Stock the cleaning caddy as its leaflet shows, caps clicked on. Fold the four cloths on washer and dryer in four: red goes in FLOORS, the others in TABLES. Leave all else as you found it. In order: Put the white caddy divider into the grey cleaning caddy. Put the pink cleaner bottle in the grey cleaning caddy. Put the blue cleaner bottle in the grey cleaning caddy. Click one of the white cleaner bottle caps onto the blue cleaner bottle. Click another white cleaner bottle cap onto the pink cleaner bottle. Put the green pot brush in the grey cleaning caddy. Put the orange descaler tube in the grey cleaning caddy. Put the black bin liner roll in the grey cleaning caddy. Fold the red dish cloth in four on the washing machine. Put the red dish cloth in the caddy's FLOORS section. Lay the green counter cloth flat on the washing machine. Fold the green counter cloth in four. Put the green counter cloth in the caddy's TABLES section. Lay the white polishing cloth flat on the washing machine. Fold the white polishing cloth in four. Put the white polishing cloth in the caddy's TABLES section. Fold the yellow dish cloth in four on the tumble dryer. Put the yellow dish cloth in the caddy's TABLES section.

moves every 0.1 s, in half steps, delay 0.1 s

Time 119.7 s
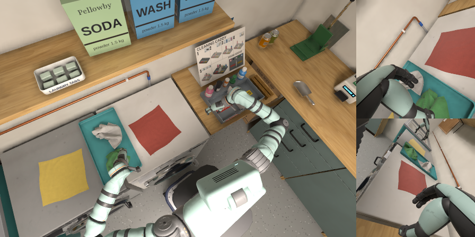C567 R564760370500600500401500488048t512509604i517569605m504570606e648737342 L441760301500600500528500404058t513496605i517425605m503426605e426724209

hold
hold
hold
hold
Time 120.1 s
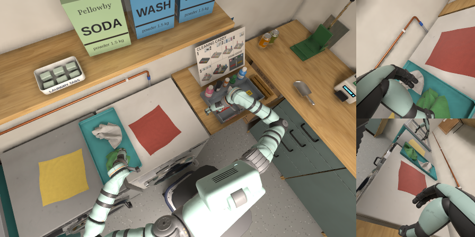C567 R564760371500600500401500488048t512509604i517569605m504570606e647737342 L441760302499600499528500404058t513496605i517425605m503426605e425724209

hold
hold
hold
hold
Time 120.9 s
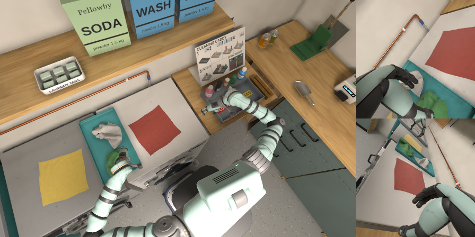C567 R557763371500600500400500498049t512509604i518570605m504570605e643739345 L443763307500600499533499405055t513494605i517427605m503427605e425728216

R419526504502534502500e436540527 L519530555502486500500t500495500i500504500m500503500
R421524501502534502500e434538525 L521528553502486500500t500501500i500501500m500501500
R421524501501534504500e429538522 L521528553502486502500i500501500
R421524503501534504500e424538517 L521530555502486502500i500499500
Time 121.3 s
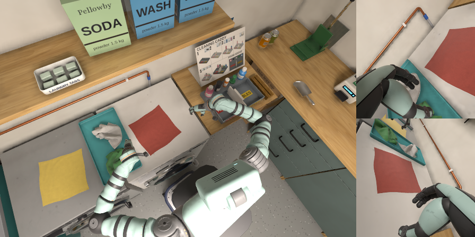C567 R539770373500600500403500524050t512508604i518570605m504571605e630746351 L447771320500600500543500410048t513490605i518430605m503429605e427736230

R420526506502534502500e417538512 L519532555502486502500
R420526506502534502500e414536507 L519530555502486502500
R419526504502534502500 L519530555502486500500
R419528504500534502500 L519530555502486500500
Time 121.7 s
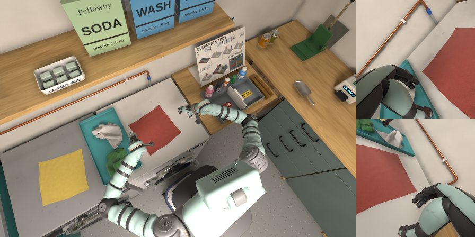C567 R522776374499600500412499548050t512508604i518570605m504571605e613754354 L451778333499600501552501415050t513492605i518429605m503429605e433742244

R421526503500534502500 L519530553502486502500
R421526503502534502500 L518532550502486502500
R421526503502534502500 L512542530
R425528502502530502500 L504554509
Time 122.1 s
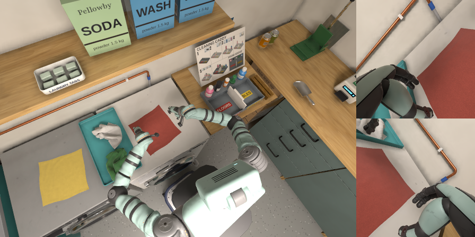C567 R504783376499600501427499569050t512508604i518570605m504571605e593759353 L455786345499600501561501421050t513492605i518429605m503429605e441747257

R453540499502518502500 L500558498
R483552497 L499556494
R500558498 L503540495
R504556499 L504522497
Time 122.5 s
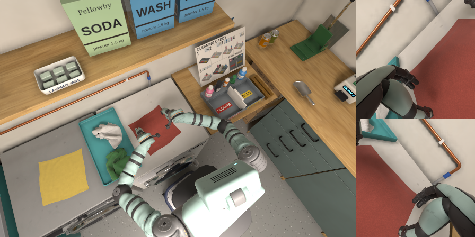C567 R493792377499600501438498578050t512508604i518570605m504571605e582762349 L455799346499600501562502421050t513492605i518429605m503429605e445752257

R504540499500502500500 L502514500
R502524498 L500514498
R499516496 L500508498
R500514498
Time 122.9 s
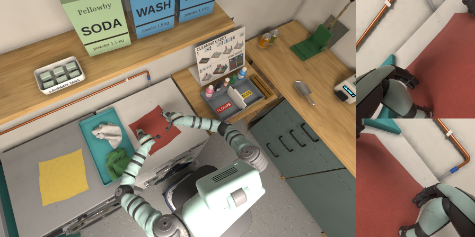C567 R494802377499600501438498579050t512508604i518570605m504571605e582765347 L455804347499600501562502421050t513492605i518429605m503429605e446754256

R502506498
hold
hold
hold
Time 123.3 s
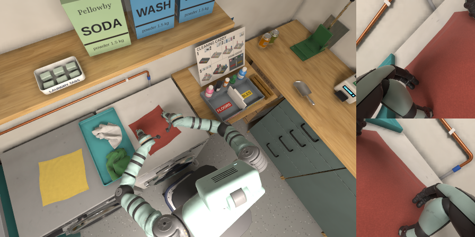C567 R494804376499600502438498579050t512508604i518570605m504571605e583766346 L455804347499600501562502421050t513492605i518429605m503429605e446754256

hold
hold
hold
L502498500
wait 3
R500500500 L502498498
R500504500 L502502498
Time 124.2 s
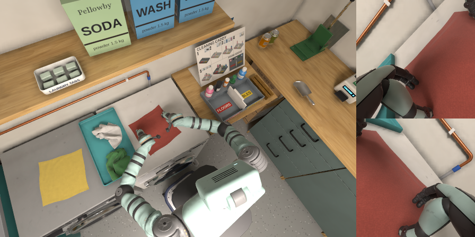C567 R494804376499600502438498579050t512508604i518570605m504571605e583766346 L455804347499600501562502421050t513492605i518429605m503429605e446754257

R502504498 L502504498
R502504498 L502504498
hold
Rt500499501
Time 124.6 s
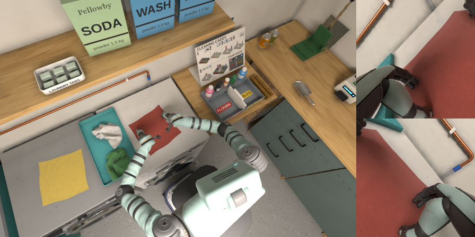C567 R494805377499600502438498579050t512509604i518570605m504571605e582766346 L456805347499600501562502421050t513491605i518429605m503429605e446755257

hold
hold
Rt500505500i500494501m500495500 L500502500t500495500i500505500m500505500
R502502498t500504500 L500500500
Rm500495500 Li500505500m500505500
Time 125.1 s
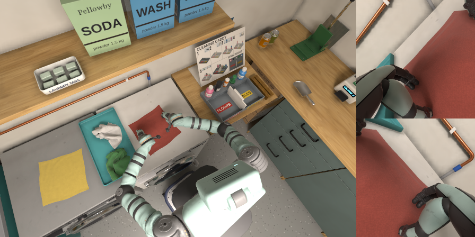C567 R494805376499600501438499579046t512510605i518568605m504569606e582766346 L456805347499600501562502421047t512491604i518432605m503431605e446755257

Rt501504500i500495500m500495500 Lt500495500i500505500m500505500
Ri500494500m500495500 L500500498i500505500m500505500
Rt501505500i500493500m500495500 Lt500496500i500505500m500505500
Ri500493500m500494500 Lt500496500i500505500m500505500
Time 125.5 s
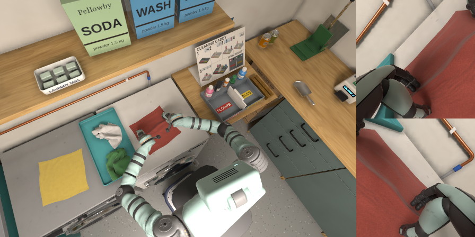C567 R494805376499600501438499579039t512511605i518561606m504563606e582766346 L456805347499600501562502421037t512487605i518438605m503437605e446755257

Rt500505500i500493500m500494500 Lt500495500i500505500m500505500
Rt500505500i500493500m500494500 Li500505500m500505500
Rt500505500i500493500m500494500 Lt500495500i500505500m500505500
Rt500506500i500493500m500494500 Lt500495500i500505500m500505500
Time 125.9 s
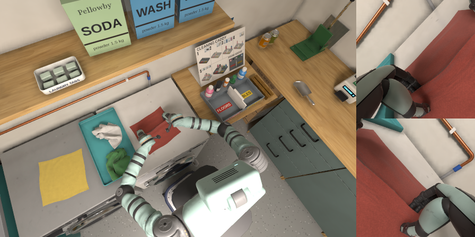C567 R494805376499600501438498579028t512515605i518553606m504556606e582766346 L456805347499600501562502421028t512484605i518444605m503443605e446755257

Rt501506500i500492500m500494500 Lt500495500i500506500m500506500
Rt501506500i500492500m500494500 Lt500495500i500506500m500506500
Rt500506500i500492499m500494500 Lt500494500i500506500m500506500
Rt500506500i500492498m500494500 Lt501494500i500506500m500506500
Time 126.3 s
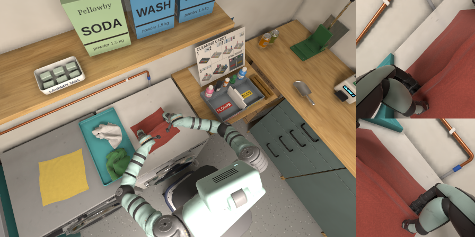C567 R494805376499600502438498579015t513520605i518545606m504549606e582766346 L456805347499600501562502421017t512479605i518450606m503450606e446755257

Rt500507500m500494500 Lt501494500i500506500m500506500
Rt500507500m500494500 Lt500494500i500506500m500506500
Rt500507500m500494500 Lt500494500i500506499m500506500
Rt500507500 Lt500494500i500506498m500506500
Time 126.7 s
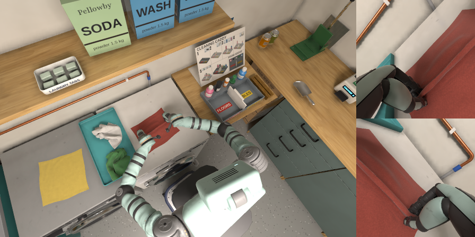C567 R494805376499600501438498579001t512526605i518538604m504541606e582766346 L456805347499600501562502421004t513473605i518457606m503457606e446755257

Lt500494500
Rt501508498i499497499m500498499 Lt500493499
Rt501513496i499494497m500496497 Lt500493498i499504499m500502499
Rt501514495i498493497m500495497 Lt501489496i499507497m500504497
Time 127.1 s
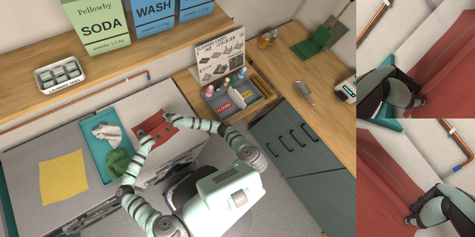C567 R494805376499600501438498579000t512528606i518539605m504539606e582766346 L456805347499600502562502421000t513471606i518459605m503460606e446755257

Lt501487495i499509496m501505497
hold
Ri500492497
Lt501485496
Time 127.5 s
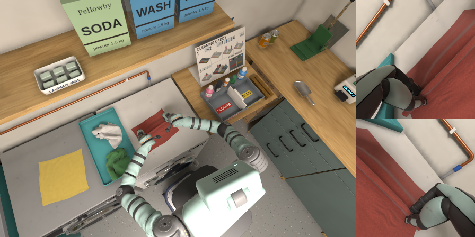C567 R493805376499600501438498579000t512529605i518539604m503538605e582766346 L455805347499600502562502421000t513472605i519461604m504461605e446755257

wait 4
R502494500 L502494498
R502486500 L502486498
R502480500 L500480500
R502478498 L500476498
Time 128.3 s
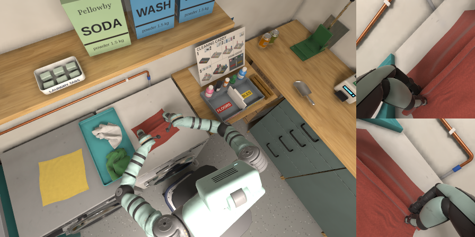C567 R494804377499600501438498579000t512529605i519538604m503538605e582766346 L456804347499600501562502421000t513472606i519461604m504461606e446754257

R502476498 L501476496e493486503
R502476498 L502476498
R496472503 L496472503
R493466507 L493466507
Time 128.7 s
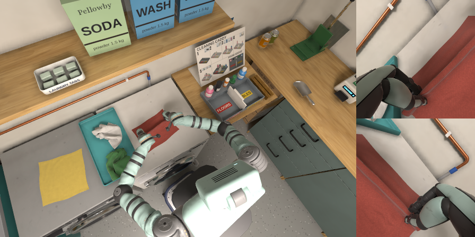C567 R494800376499600502438498579000t512529605i519538604m503538605e582765347 L456799347499600502562502421000t513472606i519461604m504461605e445752257

R492464510 L492464510
R492464510 L492464510
R492464510 L494464509
R494462509e489478514 L493462507
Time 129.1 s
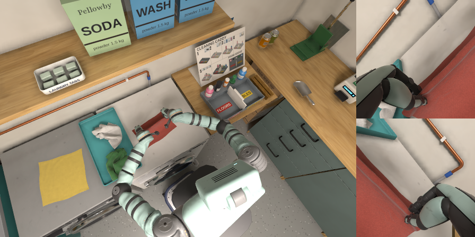C567 R492793379499600501438498579000t512529605i519538604m503538605e580762349 L454792349499600501562502421000t513472606i519461604m504461605e444749259

R493462507 L491462508
R494464509 L492464510
R491468514 L489468514
R487472517 L487472517
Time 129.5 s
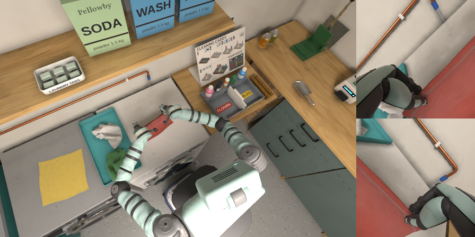C567 R490785381499600501438498579000t512529605i519538604m503538605e577758351 L452785351499600501562502421000t513472606i519461604m504461605e443745261

R485474517 L485474517
R485474517 L485474517
R485472517 L487474517
R485472517 L485472517
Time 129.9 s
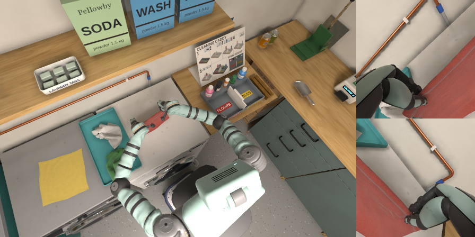C567 R486780386499600501438498579000t512529605i519538604m503538605e573754353 L448780356499600501562502421000t513472606i519461604m504461605e443741264

R487474517 L485472517
R489474516 L487474517
R494482509 L493484507
hold
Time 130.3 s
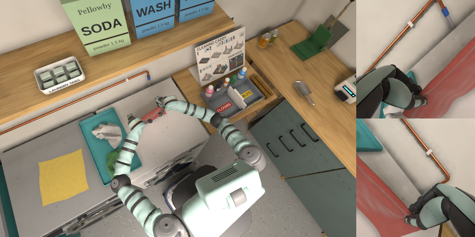C567 R483775390499600501438498579000t512529605i519538604m503538605e569749354 L445774360499600501562502421000t513472606i519461604m504461605e444738268

hold
hold
hold
hold
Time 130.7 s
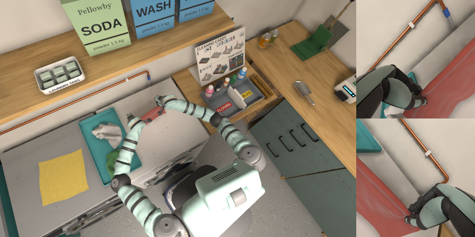C567 R483774390499600502438498579000t512529605i519538604m503538605e568749354 L445774360499600501562502421000t513472606i519461604m504461605e444737268

R502498498 L502498498
R505506493502500502500 L505506493502500502500
R508514488 L508514488
R510516488502500502500 L509518486502500502500
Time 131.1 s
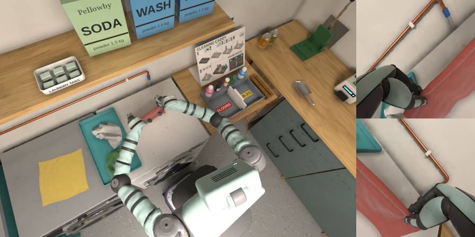C567 R483775390498600502438497579000t512529605i519538604m503538605e569749354 L445775360498600502562503421000t513472606i519461604m504461605e444738267

R510516488 L512518488502500502500
R512518488502500502500 L512518488502500502500
R511516486503500504500 L509516486502500502500
R513514483503500504500 L511514484502500502500e496508489
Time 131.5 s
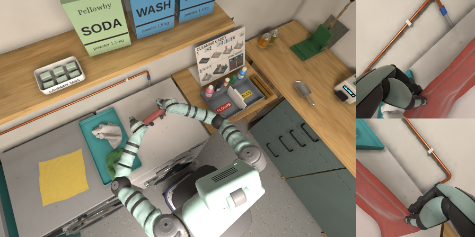C567 R485779387497600504438495579000t512529605i519538604m503538605e572753353 L447779358497600504562505421000t513472606i519461604m504461605e444742265

R515510481502500502500 L515510481505500503500e493508487
R515508481502500502500 L516508478
R515506481505500503500 L514506479502500502500
R516506478505500503500 L515506481503500504500
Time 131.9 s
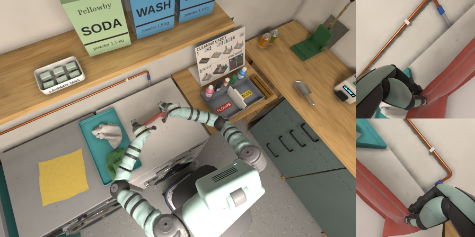C567 R488783384495600506439492579000t512529605i519538604m503538605e576757352 L450782354495600506562508422000t513472606i519461605m504461605e442744261

R517508480505500503500 L515510481505500503500
R517512480505500503500 L515512481505500505500
R515514481507500505500 L516514478505500505500
R515516481507500505500 L516514478507500505500
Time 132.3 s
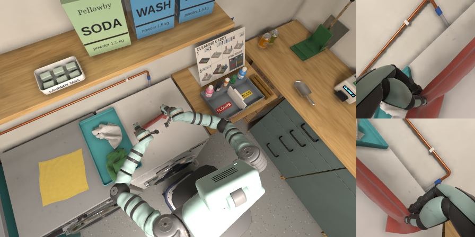C567 R491785380492599510439488578000t512529605i519538604m503538605e581761350 L452785350492599510561512422000t513471606i519461605m504461606e442747258

R515516481507500505500 L515514481507500507500
R516516478507500507500 L515516481507500507500
R517514480507500507500 L517516480507500505500
R515514481507500507500e525510493 L517514480507500507500
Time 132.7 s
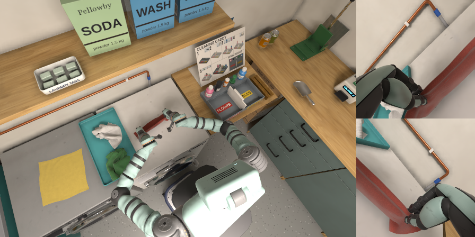C567 R494789376488598515440481577000t512529605i519538604m503538605e586766347 L456789346488598515561519423000t513471606i519461605m504461606e442752254

R515516481507500505500 L514516479507500507500
R515516481507498505500 L515516481507500505500
R517516480507500507500 L515516481509500504500
R517516480507500507500 L514516479509500506500
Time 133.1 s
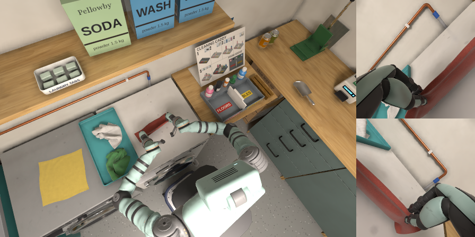C567 R497793372484596521440474576000t512529605i519538604m503538605e592768345 L459793343484596520560526424000t513471606i519461605m504461605e443756250

R515516481507500505500 L516516478507500507500e504514487
R515516481507500505500 L515516481507500507500
R517516480507500507500 L515516481507500507500
R515514481507500507500 L515516481507500505500
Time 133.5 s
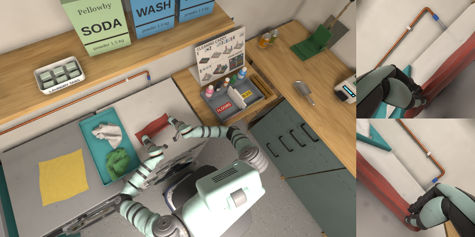C567 R500797368480594526442467574000t512529605i519538604m503538605e597772341 L462797339479594527558534426000t513471606i519461605m504461606e444760246

R515516481509500506500 L515516481507500507500
R515516481509500506500 L515516481507500507500
R515514481507500505500 L515514481507500505500
R510508488 L510508488505500503500
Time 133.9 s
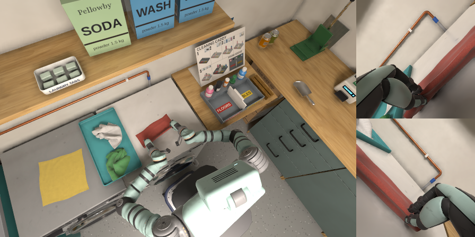C567 R503801365475591532443459572000t512529605i519538604m503538605e602775337 L465801335475591532557541428000t513471606i519461605m504461606e446764242

R503502495 L503500495
hold
hold
Ri498494497
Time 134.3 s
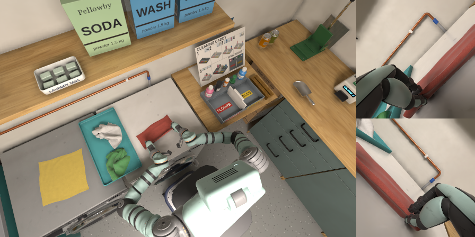C567 R504803363474591533444458571000t512529605i519538604m503538605e603776336 L466802334473590534556543429000t513471606i519461605m504461606e447765241

R502494498t501507498i499500500m500503500 L502494498t500492497i499500500m499498500
Rt501497499i499513502m500511500 Lt500502498i499489501m499486500
Rt500490499i500522502m500520501 Lt499510499i500482502m499483500
Rt500488500i499517500m500520501 Lt500513500i499481501m500482500
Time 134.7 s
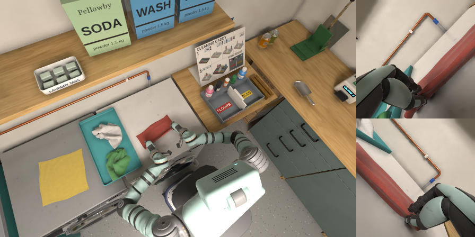C567 R504802363474591533444458571000t512530604i519541605m503541605e603776336 L466802334473590534556543429000t513470605i519458605m504458606e447765241

Ri499514499m500513500 Lt500510500i499486499m500488500
Rm500506499 Li499493499
Ri499503500 Lt500501500
Rm500501500 Li500499500
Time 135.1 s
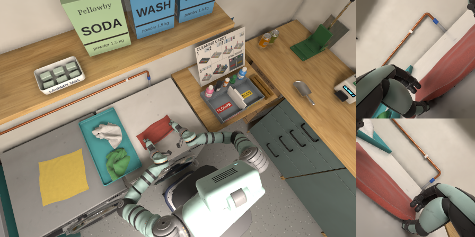C567 R504802363474591533444458571029t512518604i518560605m503559605e603776336 L466802334473590534556543429029t513482604i518440605m503440605e447765241

hold
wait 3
R506490491 L506492491
R513486483e510498500 L511486484
R517484480 L515484481
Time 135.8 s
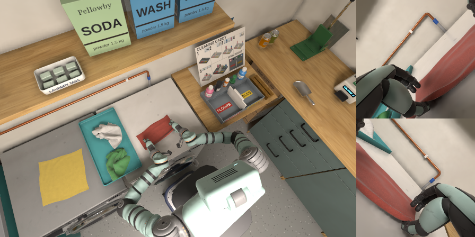C567 R504802363474591533444458571031t512517604i518560605m503561605e604776336 L466802333473590533556543429031t513482605i518439605m503439605e447766241

R515484481 L515484481e499500494
R515486481 L515486481
R515484483 L515482481
R512470488495494497500 L510468476
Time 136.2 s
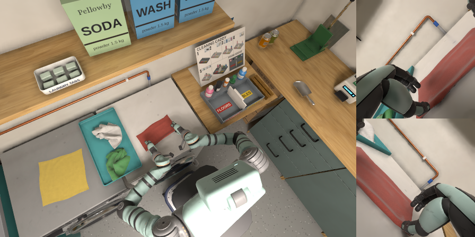C567 R507799359474591533444458571031t512517604i518560605m503561605e606776334 L469799329473590534556543429031t513482605i518439605m503439605e447766239

R508456490490486492500 L503452473
R506450491488484488500 L501446471e489494486
R504452491489482488500 L501448471498502500500e486490489
R493468495494476491500 L490460478494512499500
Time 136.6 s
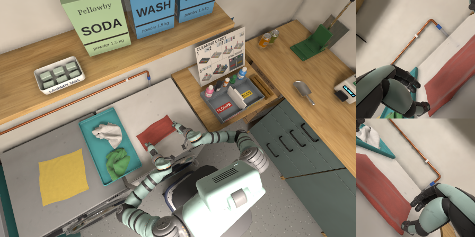C567 R510791356476594526436465569031t512517604i518560605m503561605e608773338 L470790323474590534556543429031t513482605i518439605m503439605e446767235

R482486501497470493500 L482474481487524496500
R478494502498466492500e497452545 L478480480483530495500
R478494502500466492500 L478480480483530495500
R478494502498466492500 L480478480485530495500
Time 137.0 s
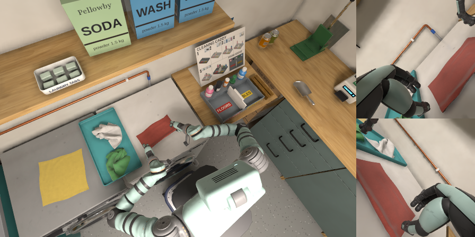C567 R506787356478596518420472554031t512517604i518560605m503561605e607765347 L467784319480594529545535418031t513482605i518439605m503439605e437756230

R478494500499466494500 L480478480485530495500
R478494500499466494500 L478480482483530497500
R478492502498466492500 L478480482483530495500
R478494502498466492500 L478480482483530495500
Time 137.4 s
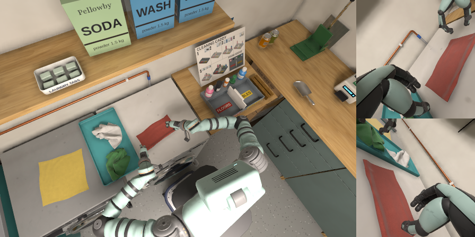C567 R501787356480597512408477531031t512517604i518560605m503561605e605756354 L463780314489597521525523406031t513482605i518439605m503439605e428741223

R478494502499466494500 L480480481483530495500e482426479
R478492502501466494500 L480478481485530495500
R478492502500466492500 L480478481485530495500
R480494500498466492500 L478480480483530495500
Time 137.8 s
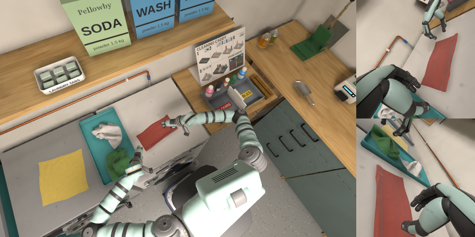C567 R496786357483598507402483506031t512517604i518560605m503561605e599747360 L458776310496599510503510401031t513482605i518439605m503439605e424725218

R478494500498466492500 L480482481485530497500
R478494502500466492500 L490486490491518498500
R478494502501466494500
R478494500499468494500
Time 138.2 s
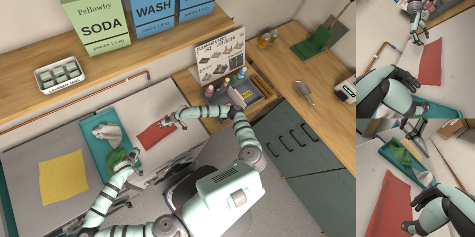C567 R491785358489599503402489481031t512517604i518560605m503561605e591741363 L454773307500600501484501401031t513482605i518439605m503439605e424716216

R478494500498468492500
R480494500500466492500
R478494500501466494500
R478494502501466494500
